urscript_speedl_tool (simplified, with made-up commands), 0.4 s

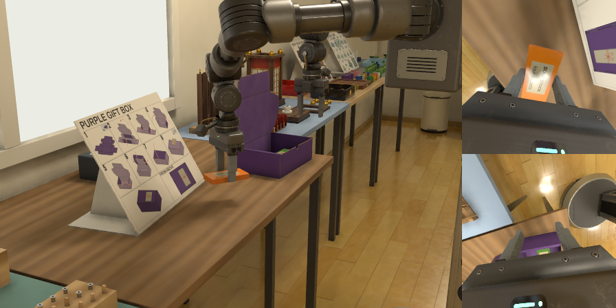R 277 404 1946, 0 100 0, 86 0 -52, 65. L -15 464 1438, -1 100 1, -47 -1 88, 55. Base. Camera 546, 0 27 96, 100 0 0

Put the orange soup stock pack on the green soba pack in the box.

right: speedl(in_tool([0.000, 0.000, 0.000, 0.00, 0.00, 0.00]), a=5)
right: rq_move(105)
left: speedl(in_tool([-0.179, 0.121, -0.105, 0.01, 0.01, -0.33]), a=5)
left: rq_move(139)
set_base([0.000, 0.000, 0.000])
